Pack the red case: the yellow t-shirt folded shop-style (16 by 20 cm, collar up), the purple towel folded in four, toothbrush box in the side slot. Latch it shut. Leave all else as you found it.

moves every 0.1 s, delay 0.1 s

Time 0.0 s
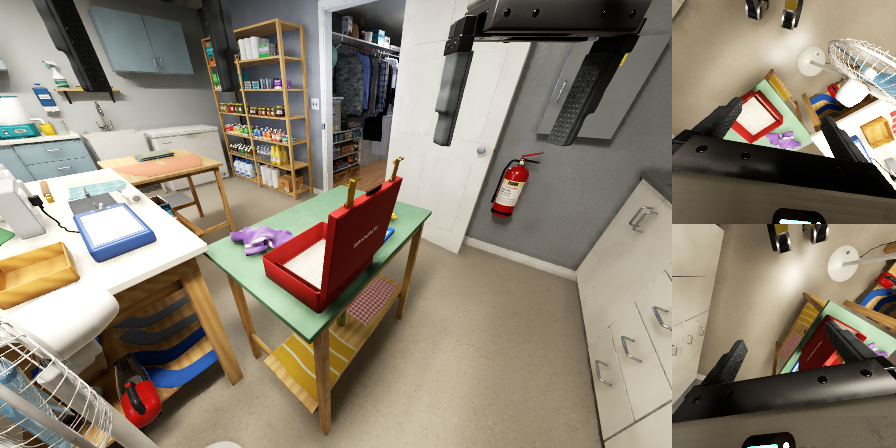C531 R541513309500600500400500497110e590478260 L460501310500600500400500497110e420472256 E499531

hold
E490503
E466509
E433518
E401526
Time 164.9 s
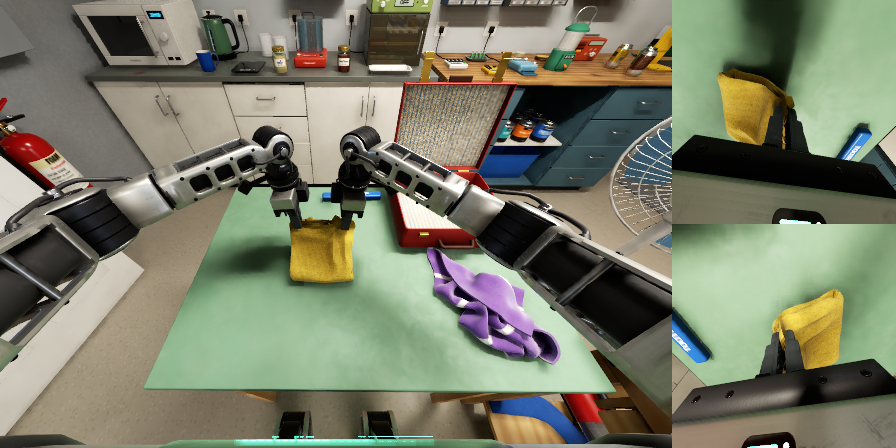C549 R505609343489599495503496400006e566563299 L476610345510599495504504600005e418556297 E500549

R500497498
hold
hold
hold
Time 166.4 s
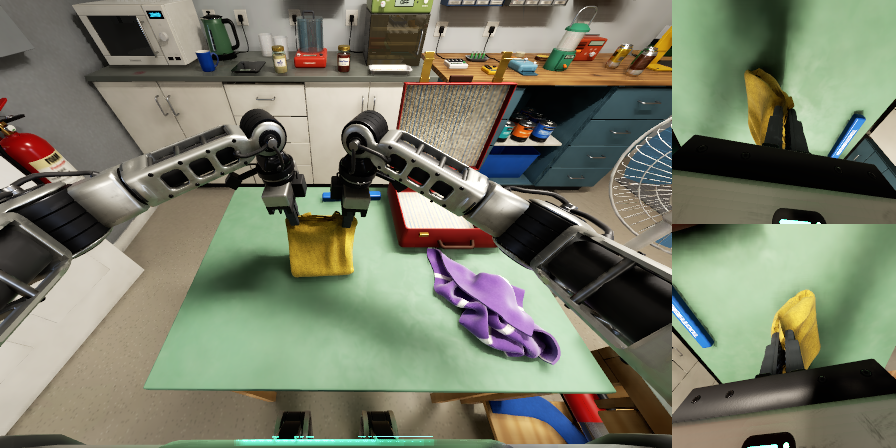C549 R506597336489599503504503400006e572562298 L476597337510599503503496600005e410552295 E500549

R501478489504500499500 L502478490503500500500
R502478490504500500500 L502477490504500500500
R502477491504500501500e507490502 L503477490504500500500
R502476492504500501500e509484504 L503477492504501499500
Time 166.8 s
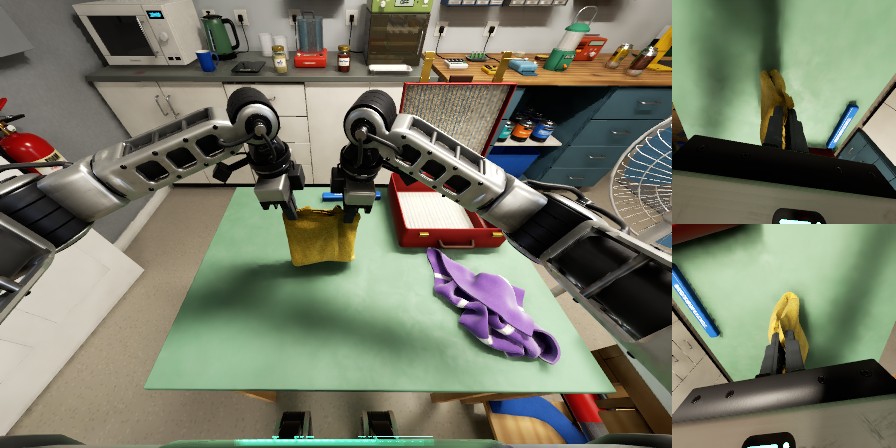C549 R506589331490599508504509400006e573560299 L477588333511599508503492600005e409549295 E500549

R503477492504499501500e509483504 L504477492504501499500
R504477492504499501500e510484503 L504477492504500499500
R505476493504500501500e512482502 L506476493505500498500
R505476493504500501500e513477502 L506476493505500499500
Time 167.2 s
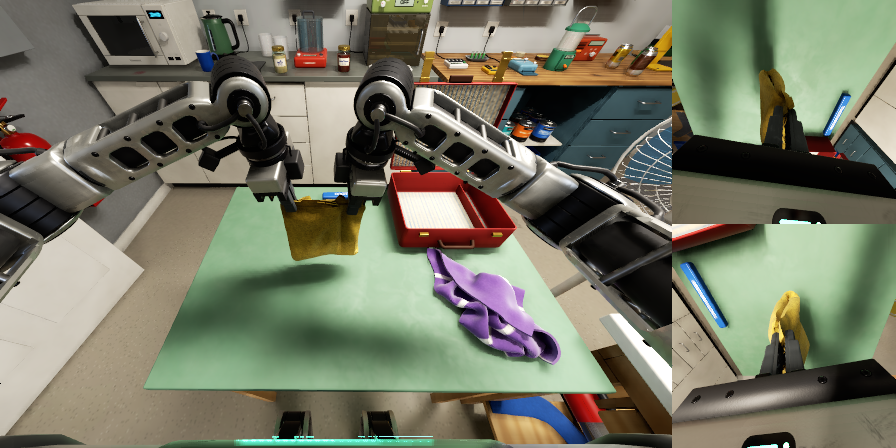C549 R508578328488598515504515401006e578552300 L478578330512598514504485599005e408545296 E500549

R505476493504500502500e513476501 L506476494504500499500
R507476494504500502500e511480500 L506476494504501499500
R507478495504499501500e511481499 L506477495504501499500
R506480496504499501500e509480499 L506480496504500499500
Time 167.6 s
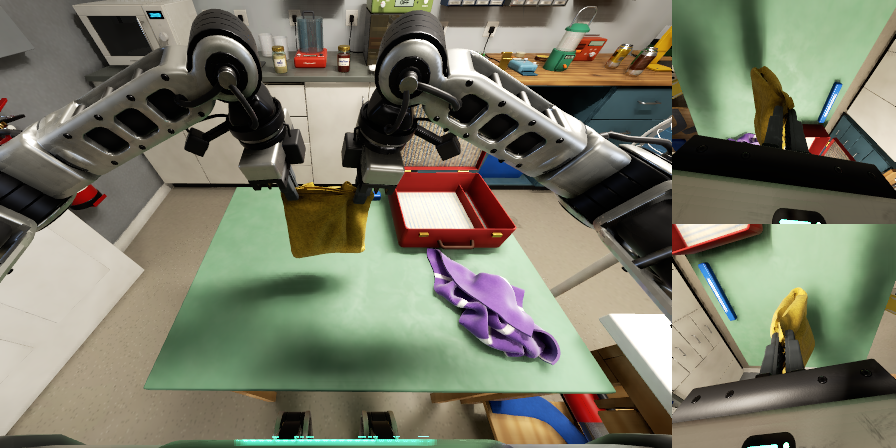C549 R511566324486597522504522403006e584541301 L481566326514597521504478597005e409539298 E500549

R505484498503500501500e509485498 L505485497503500499500
R503489498502500501500 L503489498502500499500
R502494499 L502494499
R501498500
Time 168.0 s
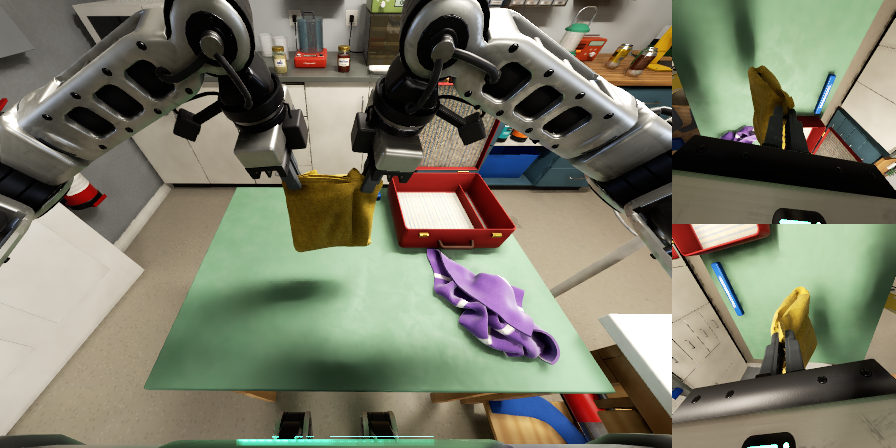C549 R512561323484595525504526404006e586537300 L483561325515596525503474597005e410538298 E500549

L500500501
hold
hold
hold
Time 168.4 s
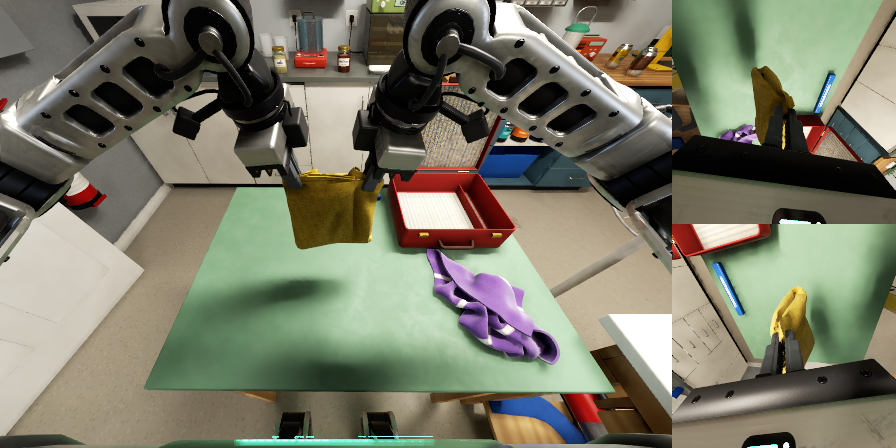C549 R513560323484595525504526404006e587537300 L483560325516596525503474597005e410537299 E500549

hold
B500500503
B498500511
B497500521
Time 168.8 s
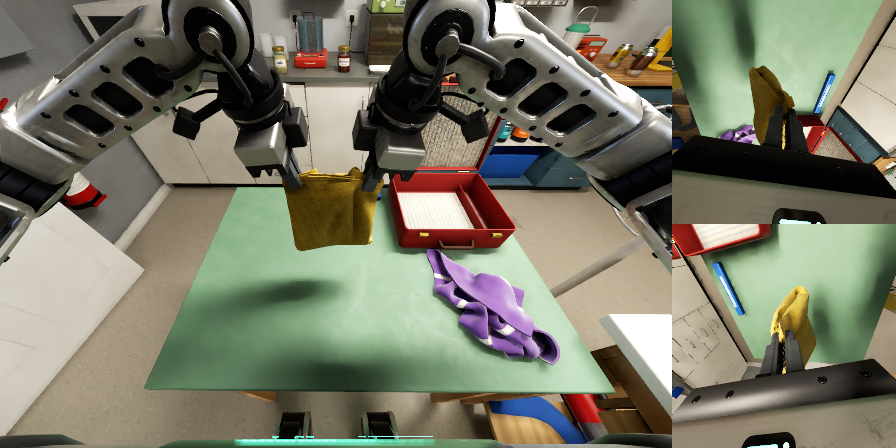C549 R512560323484595525504526404006e586537300 L483560325515596525503474597005e410537298 E500549

R499500499 L499500499 B495500530
R499500500 B494500539
R499500500 B493500547
L499499500 B492499555
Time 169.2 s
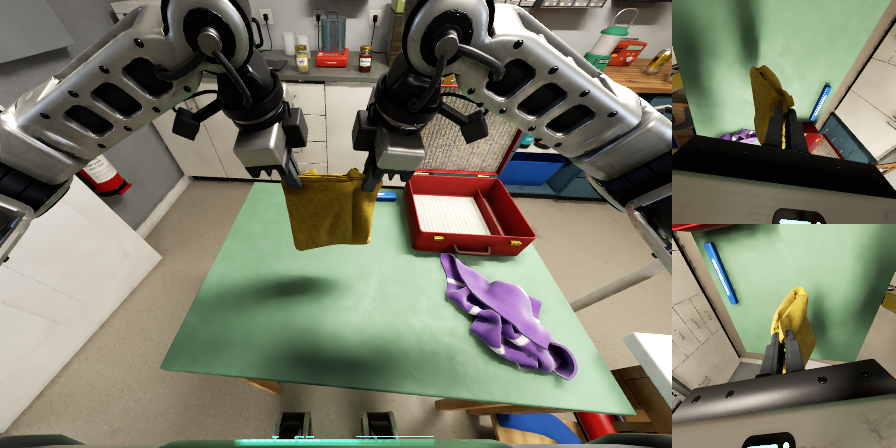C549 R512560323484595525504526404006e585537301 L483560325515596525503474597005e408538296 E500549

B491499562
B490499568
B489500572
R499500500 B489500575
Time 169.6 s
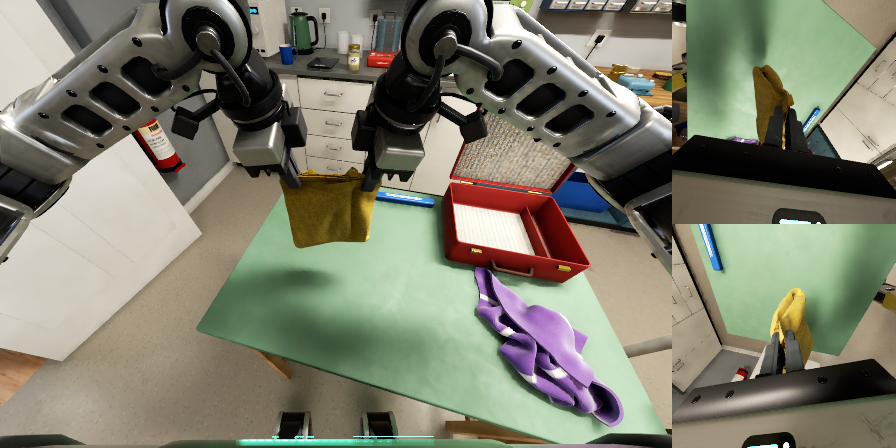C549 R512560323484595525504526404006e584537302 L483560325516596525504474597005e408537295 E500549

L499500499 B488499578
B488499579
B488499579
R500499500500499500500 B489499577
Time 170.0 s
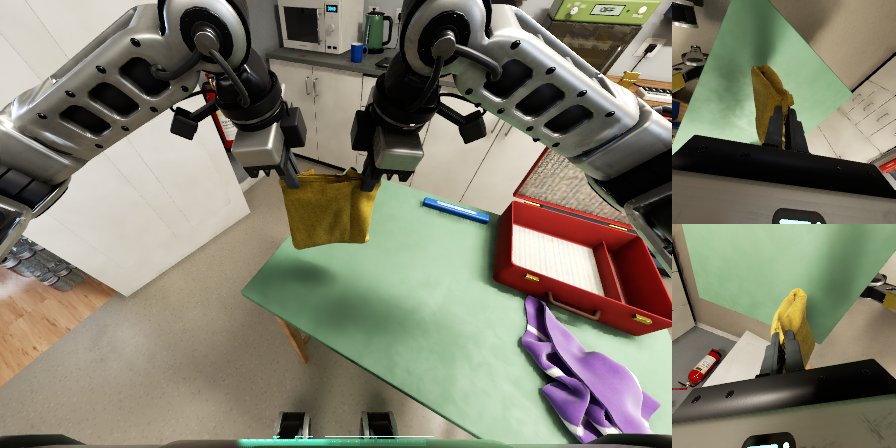C549 R512560323484595525504526404006e584537302 L483560325516595525504474596005e407538295 E500549

B489499575
B489499571
B490499567
L501500500 B491500561
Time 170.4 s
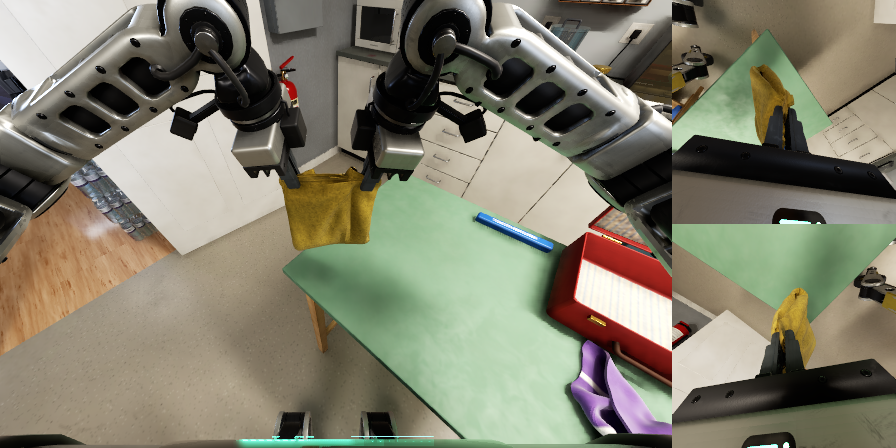C549 R512560323484596525504526404006e584537302 L483560325516595525504474596005e408538295 E500549

B492500554
B493500546
R501500499 B494500538
B496500529
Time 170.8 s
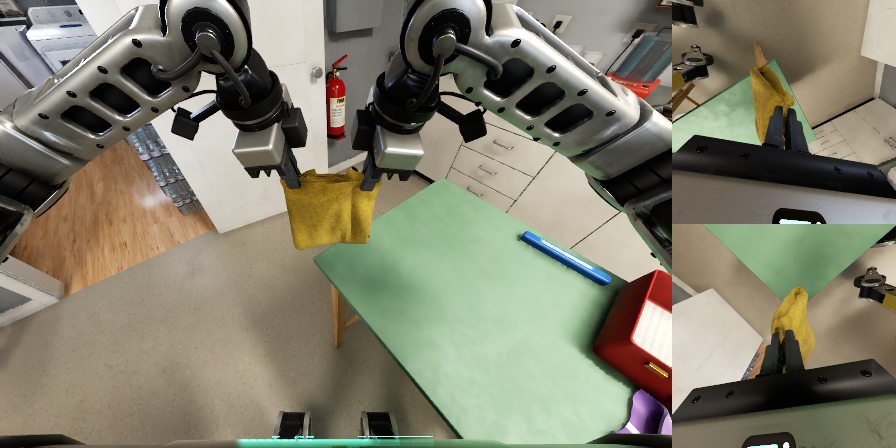C549 R512560323484595525504526404006e585537301 L483560325516595525504474596005e409538297 E500549

R501500500 B497500519
L501500501 B499500509
R501500500 B495500502
B483500500
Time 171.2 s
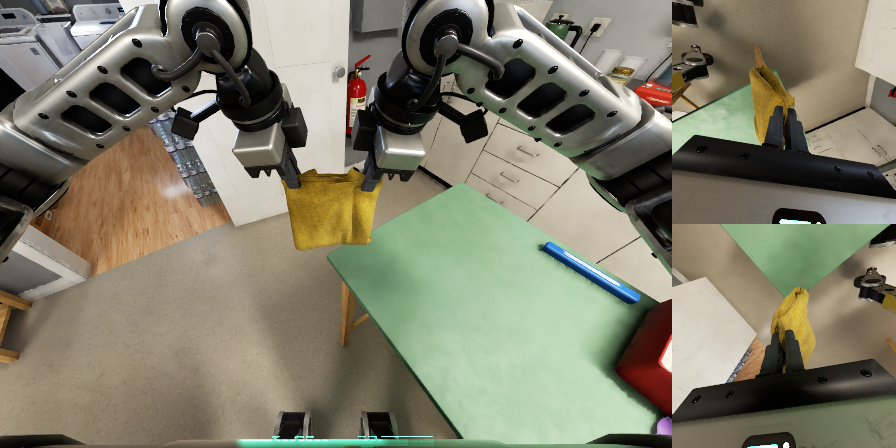C549 R512560323484595525504526404006e586537299 L483560325516595525504474596005e410537298 E500549

B467500500
R500498497501500500500 B454500500
B448500500
B448500500
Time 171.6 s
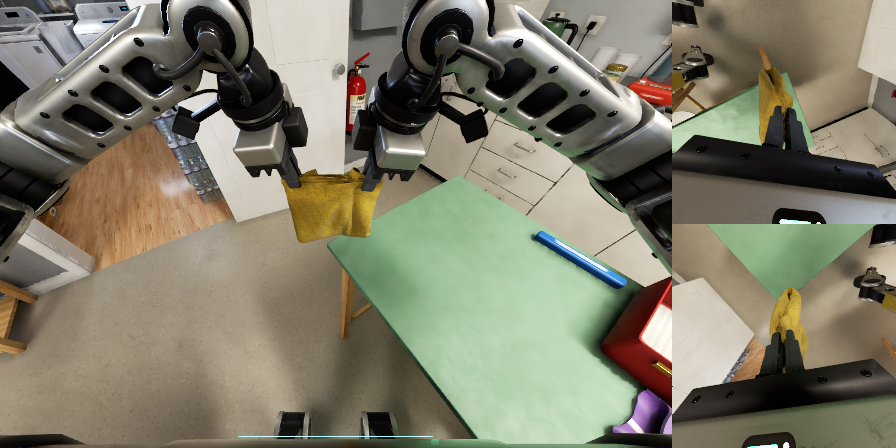C549 R512560323484595525504526404006e586537300 L483560325516596525504474597005e410537298 E500549

B454500500
B466500500
B482500500
B496500498
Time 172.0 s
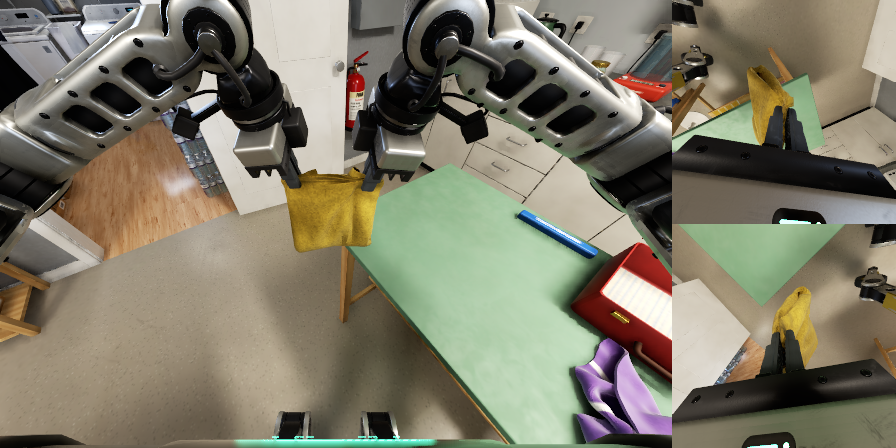C549 R512560324484595526504527404006e587537300 L483560325516595526504473596005e410538299 E500549

B502500491
B502500482
B500500472
R501499498 L502499499 B499500463
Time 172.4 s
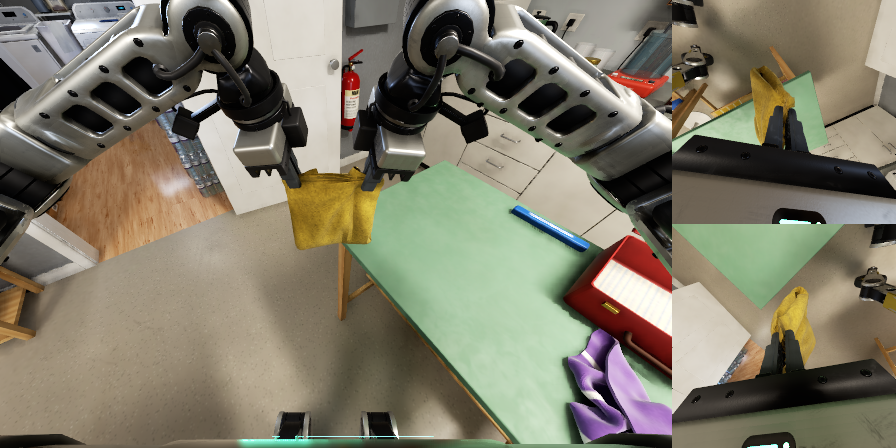C549 R513560323484595525504526404006e588537299 L483560325516596525504474596005e411537299 E500549

B499500454
R501500500 B500500447
B500500440
B500500434
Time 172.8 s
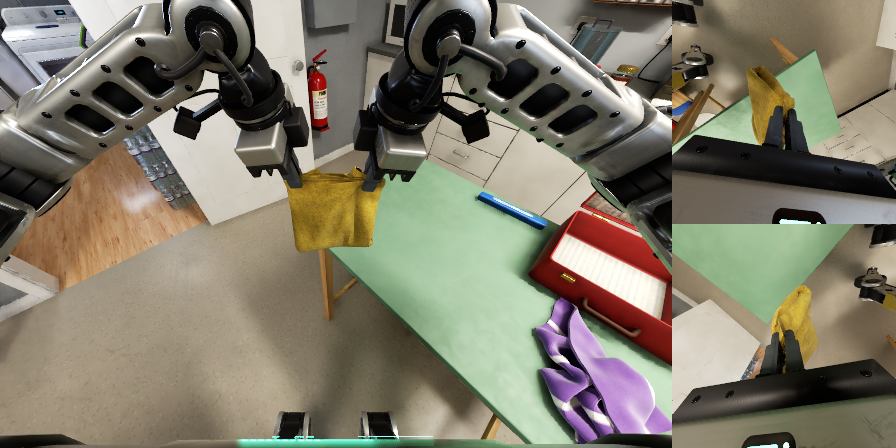C549 R513560323484595526504527404006e589537298 L483560325515596525503474596005e412537301 E500549

R501500500500501500500 B500500429
L501500500 B500500426
L501500500500501500500 B500499423
B500499421
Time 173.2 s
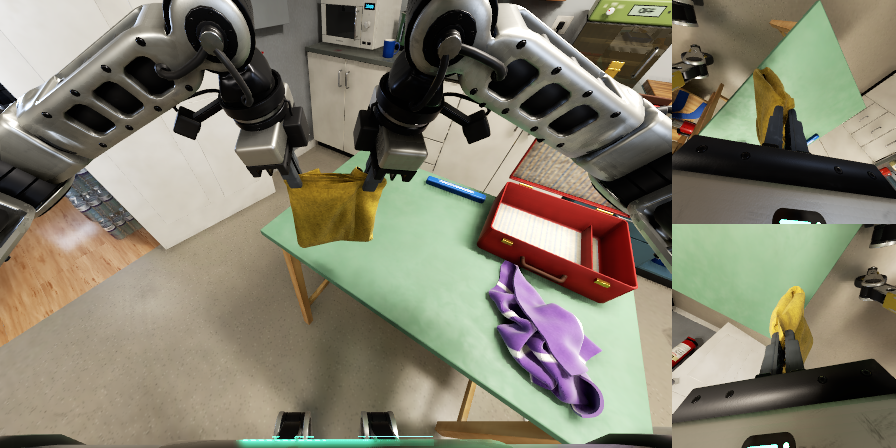C549 R513560323484595526503526404006e587537300 L483560325515596525503474597005e411537299 E500549

B500500421
B500500422
B500500423
B500500426
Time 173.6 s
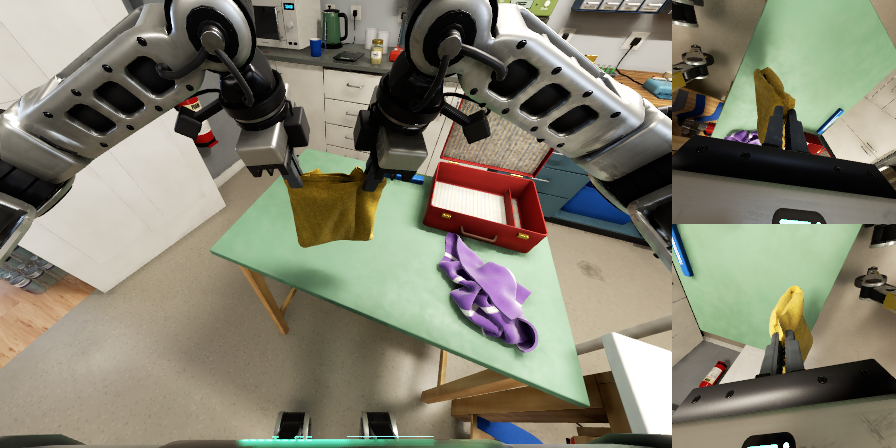C549 R513560323484595526504527404006e589537297 L484560325516596525504474597005e413537301 E500549

B499500431
B499500437
L499500499 B500500443
R499500500 B501500450
